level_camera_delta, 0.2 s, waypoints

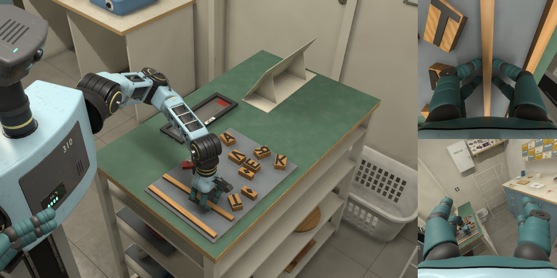R -192 482 303, 89 10 45, 39 34 -85, 112, tips 19 -66 131, 19 66 131, -19 66 131, -19 -66 131. L -10 1009 864, 0 100 0, -64 0 -77, 15, tips 18 15 131, 19 -16 131, -19 -17 131, -19 17 131. Base. Camera 1032, 0 66 75, 100 0 0

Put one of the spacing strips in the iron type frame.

R500500500500500500500 L500501501500500500485t500491497i500515494m500515494r500486495 B500500500
